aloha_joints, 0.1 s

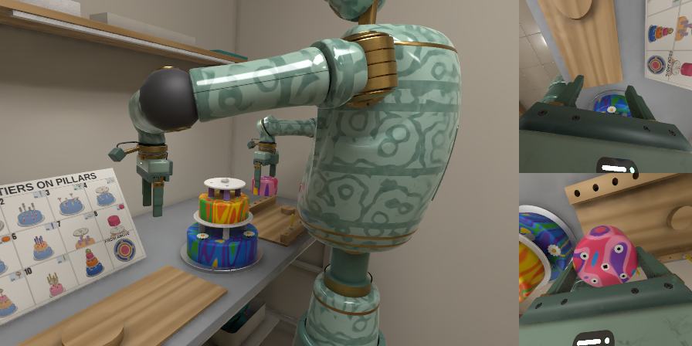R joints 19 65 -35 123 96 -109 96, 323 -331 997, 0 0 -100, -27 -96 -1, 100. L joints 78 33 -91 89 107 -98 -44, 485 168 1031, 1 2 -100, 76 -65 0, 76. Torso joints 475. Base. Camera 53 824 1292, 24 -95 -21, -96 -26 6
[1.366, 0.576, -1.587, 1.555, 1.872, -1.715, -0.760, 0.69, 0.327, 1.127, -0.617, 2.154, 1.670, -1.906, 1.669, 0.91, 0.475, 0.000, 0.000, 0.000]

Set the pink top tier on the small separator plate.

[1.366, 0.576, -1.586, 1.555, 1.871, -1.714, -0.761, 0.69, 0.540, 1.076, -0.710, 2.209, 1.860, -2.104, 1.888, 0.83, 0.475, 0.000, 0.000, 0.000]
